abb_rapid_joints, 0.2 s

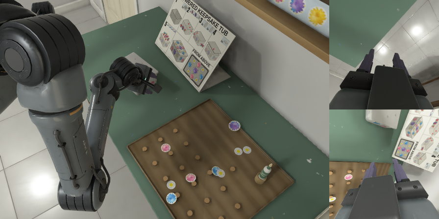R joints -24 10 -17 129 39 -66 -110, 390 -246 208, 57 -10 -81, 82 1 58, 50. L joints 11 13 -27 95 63 -108 -128, 447 225 155, 1 0 -100, -100 4 -1, 56. Torso joints 606. Base. Camera -177 -557 923, 54 24 -81, 39 -92 -1
T_ROB_R: MoveAbsJ [-23.8,9.7,-16.7,128.5,38.9,-66.2,-109.9], vmax, fine, tool0;
T_ROB_R: g_MoveTo 49.5;
T_ROB_L: MoveAbsJ [11.1,12.6,-27.4,94.6,62.6,-108.1,-127.8], vmax, fine, tool0;
T_ROB_L: g_MoveTo 55.5;
Set_torso [606.4];
Set_base [0.0,0.0,0.0];

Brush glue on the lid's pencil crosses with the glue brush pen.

T_ROB_R: MoveAbsJ [-34.2,7.9,-3.3,130.4,13.5,-53.5,-93.9], vmax, fine, tool0;
T_ROB_L: MoveAbsJ [11.0,12.5,-27.4,94.5,62.6,-108.0,-127.8], vmax, fine, tool0;
Set_base [0.1,0.0,0.0];
